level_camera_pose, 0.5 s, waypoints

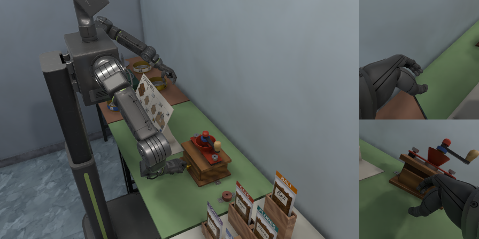R -57 1019 1048, 23 90 38, 87 -37 34, 46, tips 13 9 105, 20 69 105, 5 67 104, -8 34 56, -18 33 50. L -99 835 1570, 5 97 -26, -98 0 -17, 30, tips 12 -18 104, 19 -60 105, 6 -61 105, -8 -34 56, -18 -32 50. Base. Camera 1058, -3 57 82, 100 5 0
R486755512523590538587463534046t500500500i500500500m500500500r500500500l500500500 L475709642505597474402500483030t500500500i500500500m500500500r500500500l500500500 B500500500

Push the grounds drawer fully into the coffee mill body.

R483752511523590538587463534051m500507502 L475709642505596474402500482030l501500500 B500501500
